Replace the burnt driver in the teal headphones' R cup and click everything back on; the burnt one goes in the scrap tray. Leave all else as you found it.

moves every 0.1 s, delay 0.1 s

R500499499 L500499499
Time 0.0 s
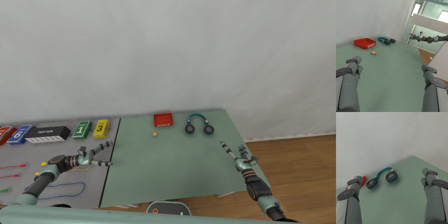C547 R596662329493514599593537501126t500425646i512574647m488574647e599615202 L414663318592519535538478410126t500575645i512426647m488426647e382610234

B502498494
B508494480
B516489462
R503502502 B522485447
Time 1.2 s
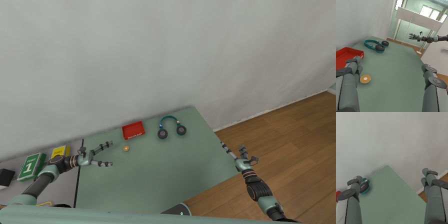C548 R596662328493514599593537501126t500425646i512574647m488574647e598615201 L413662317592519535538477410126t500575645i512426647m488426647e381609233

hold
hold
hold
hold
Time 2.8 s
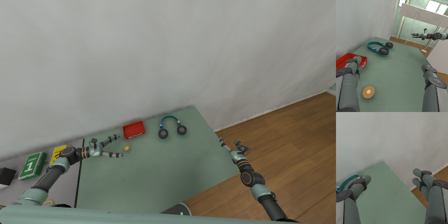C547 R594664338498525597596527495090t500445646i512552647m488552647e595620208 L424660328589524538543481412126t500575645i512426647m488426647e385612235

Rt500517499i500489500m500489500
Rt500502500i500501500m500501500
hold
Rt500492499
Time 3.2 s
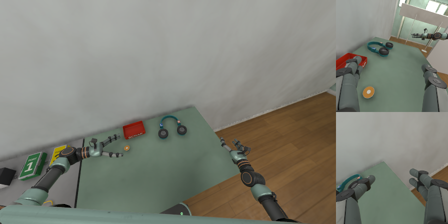C547 R594664338498525597596527495079t500452646i512548647m488548647e595620208 L424660328589524539543482412126t500575645i512426647m488426647e385612235

R501499498 L500499498
hold
hold
hold
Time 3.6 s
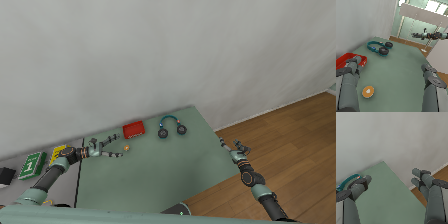C547 R594664338498525597596527495089t500446645i512552647m488552647e596620207 L424660328589524538543482412126t500575645i512426647m488426647e385612235

R490497509499498500500 L506497504500499501500
R480494519497495500500 L511496509500499502500
R474492525497494500500 L515495514501499503500
R470491528496492499500 L524494523501498504500
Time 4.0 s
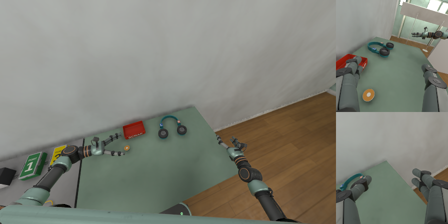C547 R589662343493527596596527499089t500446645i512552647m488552647e593622210 L427659331588525539544482412126t500575645i512426647m488426647e386613235

R466488530496490498500 L533492532501496505500
R466486531496489495500 L539489537502496506500
R467486530495489492500 L541488539502496507500
R469487527495489490500 L541488539502496508500
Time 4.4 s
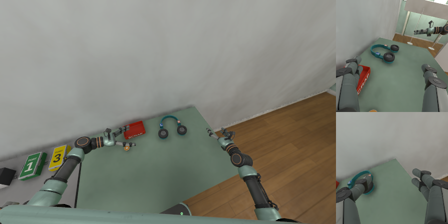C547 R575658356482533593597522510089t500446645i512552647m488552647e585628221 L441656344585531544549488414126t500575645i512426647m488426647e393619240

R469487526495488490500 L541488539502495508500
R470488524494488490500 L541488539502495507500
R471488522494489490500 L541489539502496507500
R472489520493489491500 L540489539502496507500
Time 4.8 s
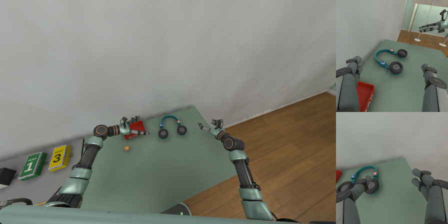C548 R561654366474544586596509525089t500446645i512552647m488552647e576631235 L458651361578538550556495417126t500575645i512426647m488426647e409626251

R473490518492489491500 L540489538502496507500
R473490516492489491500 L541489538502496508500
R473490513491489491500 L540489538502496508500
R473490510491488491500 L540489537502495507500
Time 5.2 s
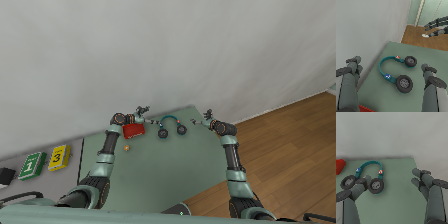C548 R549650374468557576592500540089t500446645i512552647m488552647e566631249 L475647378571544555560504420126t500575645i512426647m488426647e429628265

R473489509490488491500 L540489538502495507500
R472489506489488491500 L539489538502496507500
R471486504489487491500 L540488538502496507500
R471485500489486492500 L539489537501496507500
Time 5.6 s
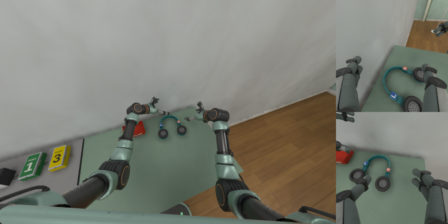C548 R538646377464571560583495555089t500446645i512552647m488552647e557627263 L491643395563549560564512424126t500575645i512426647m488426647e446622278

R473484498489486492500 L536490534501496507500
R479486497491489494500 L527492525502497505500
R485488497494493496500 L518494516501497503500
R492493496497496498500 L508496507
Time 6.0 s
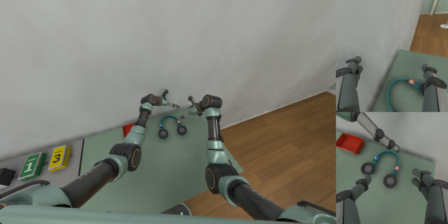C548 R528641376463582543572496570089t500446645i512552647m488552647e548620275 L504640408556553564566518427126t500575645i512426647m488426647e457610291

hold
hold
L500498498
R500500500 L500499499
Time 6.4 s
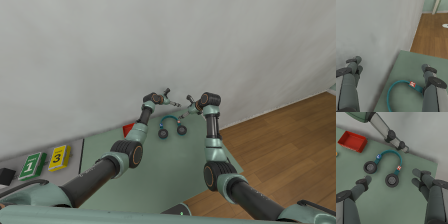C548 R526640376463583541570496572089t500446645i512552647m488552647e547619277 L506640410555553565567519428126t500575645i512426647m488426647e459607293

R500503500e501503502 L500503499e500502502
R500509499e500509502 L500509498e499508502
R500516498e500516502 L499516498e499516502
R500521499e500520501 L500521499e499519502
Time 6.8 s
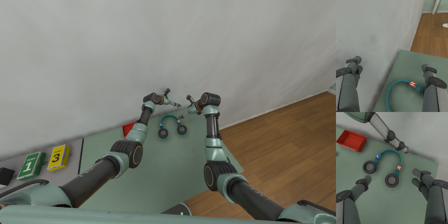C548 R526640376463583541570496571089t500446645i512552647m488552647e547618277 L506640410555553565567519428126t500575645i512426647m488426647e459607293

R500526499e501522500 L500526499e499520503
R500525499e501521501 L500524499e499520502
R500522499e500521501 L499521498e499519502
R500519499e500520502 L499519498e500520502
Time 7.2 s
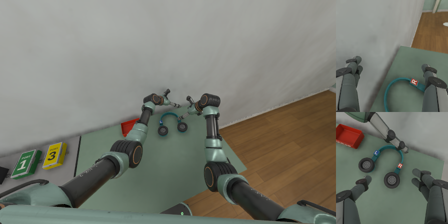C548 R526642376463583541570496571089t500446645i512552647m488552647e547618276 L506641410555553565567519428126t500575645i512426647m488426647e459606293

R500519498e500520502 L500519498e500520502
R500518499e500520502 L500519499e500519502
R500521499e500521502 L500521499e500519502
R500521499e500521502 L500521499e500520502
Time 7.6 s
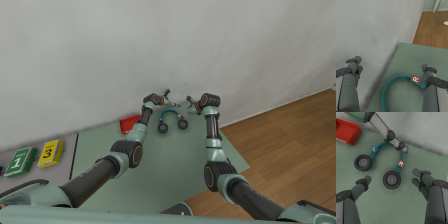C548 R527642376463583541570496571089t500446645i512552647m488552647e547618276 L506641410555553565567519428126t500575645i512426647m488426647e459606293

R499521499e500521502 L500520499e500520502
R499520499e500520502 L500519498e500520502
R500520499e500520502 L500520498e500520502
R500519499e500520502 L500519498e500520502
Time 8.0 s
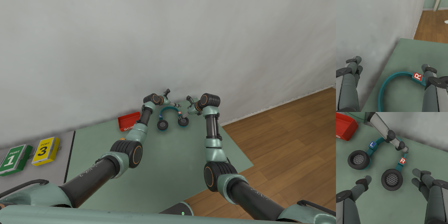C548 R526642376463583541570496571089t500446645i512552647m488552647e547618276 L506641410555553565567519428126t500575645i512426647m488426647e459606293

R500514499e500519503 L500513499e500519502
R500507499e500512503 L500507499e500512502
hold
hold
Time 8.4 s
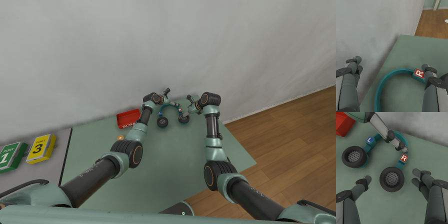C548 R526640376463583541570496571089t500446645i512552647m488552647e547619277 L506640410555553565567519428126t500575645i512426647m488426647e459607293

hold
hold
hold
R499508499 L499506499501500501500
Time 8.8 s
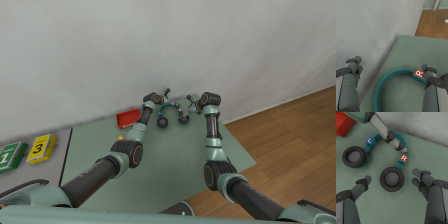C548 R526640376463583541570496571089t500446645i512552647m488552647e547619277 L506640410555553565567519428126t500575645i512426647m488426647e459607293

R499515499t500503501i500498500m500498500 L498513499
R499519498 L498519498
R500517499t500502500 L498519499
R500518499 L498517499
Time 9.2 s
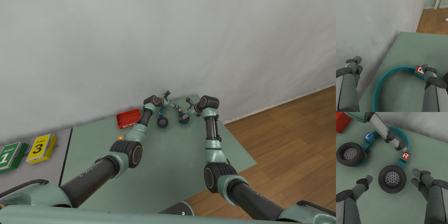C548 R526646376463583541570496571085t500448646i512551647m488551647e547620276 L505646410554553565567520428126t500575645i512426647m488426647e458607293

R500517499 L499512499
R499517498 L499510498
R499514499 L499508498
R500508499 L499507498
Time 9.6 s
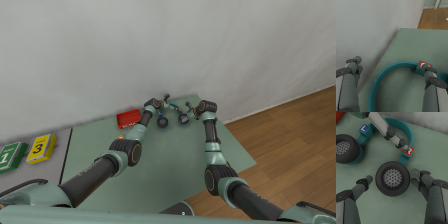C548 R526654376463583541570496571085t500448645i512551647m488551647e547621274 L505651410554553565567520428126t500576645i512426647m488426647e458607294

hold
R500500500
Rt500503500i500497500m500497500
Rt500504500i500496500m500496500
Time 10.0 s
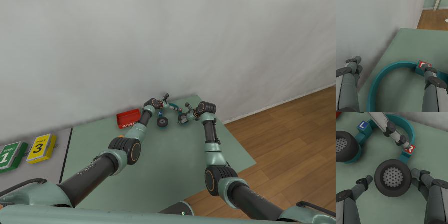C548 R526655376463583541570496571085t500449645i512550647m488550647e548621274 L505651411555552565567518428126t500576645i512426647m488426647e457606296

Ri500496500m500496500
Rt500503500i500496500m500496500
Ri500496500m500501500
Rt500502500i500501500m500501500 Lt500499501
Rt500502500 L500505497
Rt500503500
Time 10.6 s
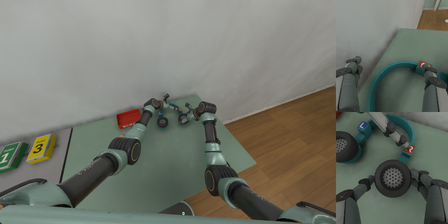C548 R526655376463583541570496571077t500454645i512548647m488548647e548621274 L505651411555552565567518428126t500576646i512426647m488426647e457606296

Rt500503500
Rt500504500 Lt500499500
R500500500t500506500i500496500m500496500
Rt500520497i500484499m500484499
Rt500533492i500474497m500473497
Rt500536490i500471496m500471496 Lt500499500
Rt500538489i500470495m500469495
hold
Ri500470495
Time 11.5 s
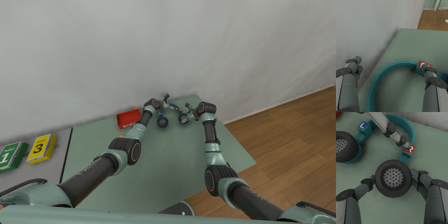C548 R526655376463583541570496571070t500458645i512545647m488546647e548621274 L505651411555552565568518428126t500575645i512426647m488426647e457606296

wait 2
L500510498
L500516498
R500497500 L500521498
R500494500 L500525497
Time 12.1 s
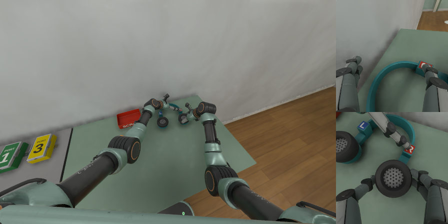C547 R526655377463583541570496571070t500459645i512546647m488546647e548621275 L505652412556551565568516428126t500577644i512426647m488426647e457605297

R500492501 Lt500496502
R500489501 L501524494t500494503
R501492501 Lt500494503
R501494502 Lt500494503
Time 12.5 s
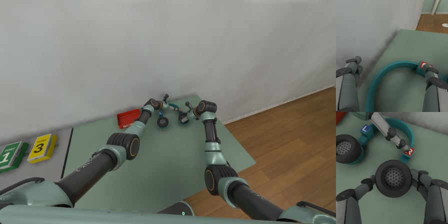C547 R526652377463583541570496571070t500459645i512546647m488546647e548621276 L505652412558551564568513428126t500577645i512426647m488426647e456602300

L501522496
R501499501 Lt500494502
hold
Lt500493502
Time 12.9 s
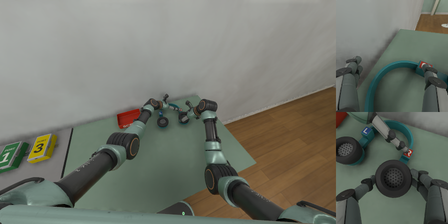C547 R527651377463583541570496571070t500459645i512545647m488546647e548621276 L505652412558551563568512428126t500577645i512426647m488426647e456602301

Lt500493503
hold
R500501502 Lt500493503
R501502504
Lt500492503
hold
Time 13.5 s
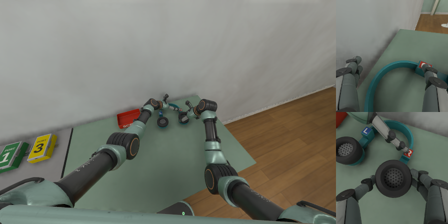C547 R526651377463583541570496571070t500459645i512545647m488546647e548620277 L505652412558551563568512428126t500576645i512426647m488426647e456602301

R501501501 L500522496504500508500
hold
R501499501 Lt500492503
R501491502
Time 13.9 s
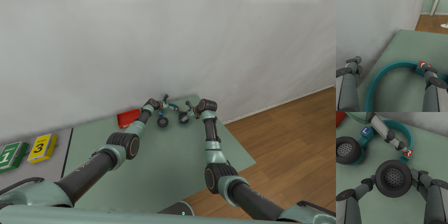C547 R526651378463583541570496571070t500459645i512545647m488546647e548620277 L505652412559551563568512427126t500576645i512426647m488426647e456602301

R505484506
R515481516
R527485526 L500521497
R535494534 L501518497
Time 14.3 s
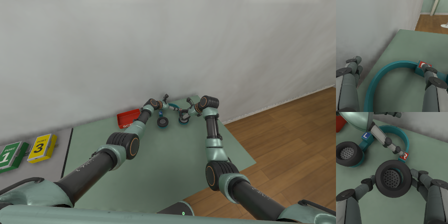C547 R529645380463583541570496571070t500459645i512545647m488546647e550618280 L506652412559551563568512427126t500576645i512426647m488426647e456602301

R537503536 L500514497t500491503
R534511534 L500510497
R529517529500500500500 L500507497
R518523517 L499504497t500492503
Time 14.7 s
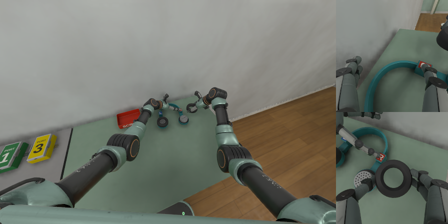C547 R543646393463583540570497572070t500459645i512545647m488546647e561608291 L505652411558552563567513427126t500575645i512426647m488426647e456604299

R509526508 L499502498
R502525501 L499502498
R500520499 Lt500494503
R499515498 Lt500495502
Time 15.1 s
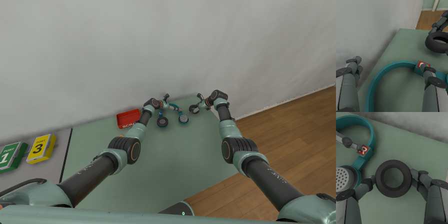C548 R548656398462583540570497572070t500459645i512545647m488546647e564603295 L505651410556553564567516428126t500573646i512426647m488426647e457605296

R499509499t500527494i500478498m500478497 Lt500496501
R499504500t500508499i500494500m500493500 Lt500497501
Rt500499500i500501500m500501500 Lt500498501
R500500499t500498500i500502500m500502500 Lt500499501
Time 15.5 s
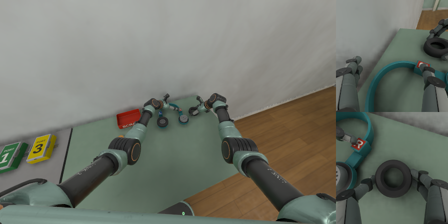C548 R548660398463583541570497572071t500458645i512546647m488547647e564603295 L505651410556552564567517428126t500572647i512426647m488426647e457606296

Rt500497500i500503500m500503500 Lt500499500
Rt500496500i500504500m500504500 Lt500500499
Rt500491500i500506500m500507500
Rt500493500i500503500m500507500 Lt500501500
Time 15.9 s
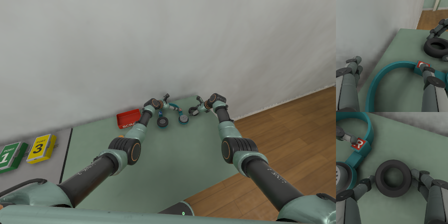C548 R548660398463583541570496572078t500454645i512549647m488549647e564603295 L505651410556552565567518428126t500572647i512426647m488426647e457606296

Rt500496500i500500499m500506500 Lt500501500
Ri500498500 L499504497t500501500
Ri500499500 Lt500502499
Rm500500499
Lt500502499
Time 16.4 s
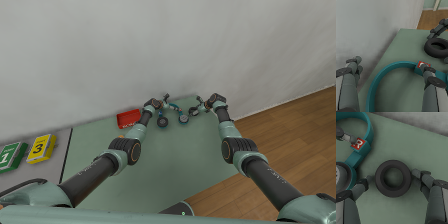C548 R548660398463583541570496572088t500448645i512551647m488556646e564603295 L505651410555552565567518428126t500574646i512426647m488426647e457606295

Rm500498500 Lt500502499
R499499499m500496500 Lt500502499
Rm500495500 Lt500502499
Lt500502499
R499499498
R498498497
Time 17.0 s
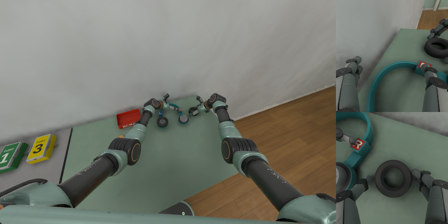C548 R548660398463583541570496572086t500448645i512551647m488552646e564603295 L505651410555552565567518428126t500575645i512426647m488426647e457606295

R498498497 Lt500502500
hold
hold
R500499499
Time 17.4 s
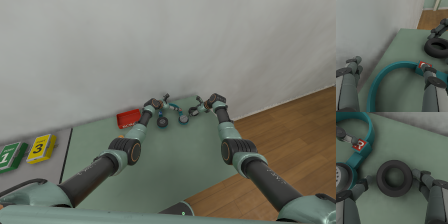C548 R547660397463583540570497572086t500448645i512551647m488551646e564604294 L505651410555552565567518428126t500575646i512426647m488426647e457606295

R500498499
R500490499
R500481499 Lt500501499
R497472497499500499500
R493469493497501497500t500502500i500496500m500496500
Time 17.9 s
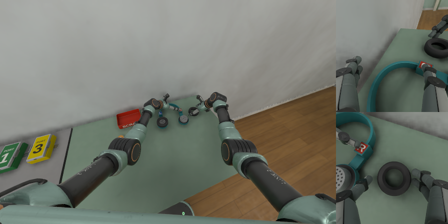C548 R547656397463583541570497572086t500448645i512551647m488551646e564605294 L505651410555552565567518428126t500576645i512426647m488426647e457606295

R486474488493502494500t500510500i500489500m500489500
R480483484488504491500t500507500i500494500m500493500
R477491481486504489500t500499500i500498500m500498500
R475493479486504489500t500499500i500496500m500496500 Lt500499500
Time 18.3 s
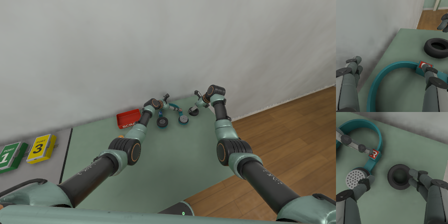C548 R543647393470590533572498570072t500455645i512544647m488544646e558605294 L505651410555552565567518428126t500576645i512426647m488426647e457606295

R475496478486504489500t500501500
R475498479485505489500t500504500 Lt500499501
R476500480485505489500t500505500 Lt500499501
R477502480486504489500t500510500i500493500m500493500 Lt500499501
